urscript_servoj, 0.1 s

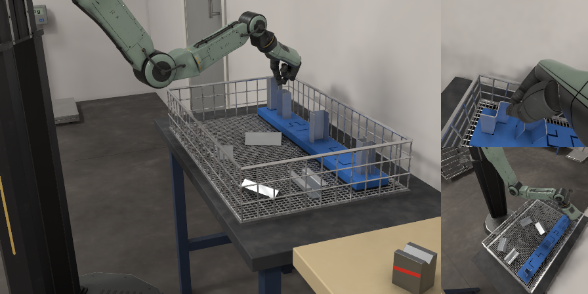R joints -41 26 84 3 -70 30, 575 493 153, -14 35 -93, 95 32 -2, 0, tips 19 49 149, 22 64 151, 8 54 75, -14 51 67. Torso joints 649. Base. Camera 709 -1371 644, -17 92 -36, 98 17 -4
servoj([-0.7094, 0.4621, 1.4677, 0.0574, -1.2157, 0.5178])
rq_move(255)
set_thumb([0.019, 0.049, 0.149])
set_index([0.022, 0.064, 0.151])
set_middle([0.008, 0.054, 0.075])
set_ring([-0.014, 0.051, 0.067])
set_torso([0.649])
set_base([0.000, 0.000, 0.0000])

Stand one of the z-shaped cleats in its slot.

servoj([-0.7091, 0.4601, 1.4587, 0.0589, -1.2054, 0.5171])
set_thumb([0.024, 0.069, 0.141])
set_index([0.025, 0.046, 0.144])
set_middle([0.008, 0.054, 0.076])
set_base([0.000, 0.000, 0.0001])
